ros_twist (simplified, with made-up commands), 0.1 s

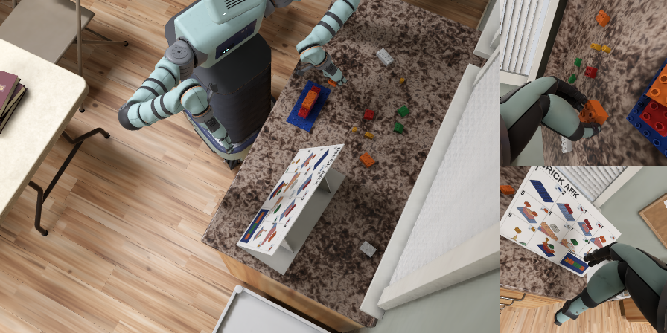R 476 -314 292, 0 0 -100, 100 0 0, 81, tips 13 -10 103, 18 89 104, 3 90 105. L 484 179 96, -9 28 -96, -96 -28 1, 26, tips 13 -18 104, 18 -57 105, 4 -57 106. Base. Camera 1076 -580 1870, -28 17 -95, 62 78 -5

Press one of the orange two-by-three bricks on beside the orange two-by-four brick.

right_twist: {linear: {x: -0.001, y: -0.003, z: -0.001}, angular: {x: 0.00, y: 0.00, z: 0.00}}
right_gripper: {position: 0.081}
right_thumb: {thumb_x: 0.000, thumb_y: 0.000, thumb_z: 0.000}
right_index: {index_x: 0.000, index_y: 0.000, index_z: 0.000}
right_middle: {middle_x: 0.000, middle_y: 0.000, middle_z: 0.000}
left_twist: {linear: {x: -0.097, y: -0.163, z: -0.020}, angular: {x: 0.01, y: -0.07, z: 0.37}}
left_gripper: {position: 0.012}
left_thumb: {thumb_x: 0.000, thumb_y: 0.000, thumb_z: 0.000}
left_index: {index_x: 0.000, index_y: 0.000, index_z: 0.000}
left_middle: {middle_x: 0.000, middle_y: 0.000, middle_z: 0.000}
cmd_vel: {linear: {x: 0.000, y: 0.000}, angular: {z: 0.00}}
